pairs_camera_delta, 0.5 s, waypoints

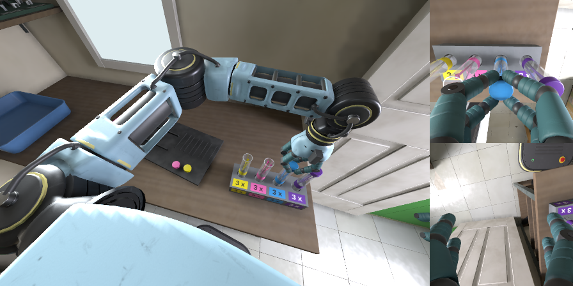R 466 182 255, 0 60 80, -90 -35 26, 112, tips 19 -66 131, 19 66 131, -19 66 131, -19 -66 131. L 232 65 424, 1 60 80, 97 20 -16, 2, tips 19 8 130, 19 -10 130, -19 -11 130, -19 11 130. Base. Head 26 53. Camera 565, 0 -59 -80

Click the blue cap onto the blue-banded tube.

R: position x=+0 y=+0 z=-1 rotation rx=+0.0 ry=+0.1 rz=-0.1 | L: position x=+0 y=+0 z=+0 rotation rx=+0.4 ry=+0.0 rz=+0.0 grip=-2 thumb thumb_x=+0 thumb_y=-2 thumb_z=-1 index index_x=+0 index_y=+3 index_z=-1 middle middle_x=+0 middle_y=+3 middle_z=-1 ring ring_x=+0 ring_y=-3 ring_z=-1 | base forward=+0 left=+0 turn_left=+0.0 | head pan=-0.7 tilt=-0.1
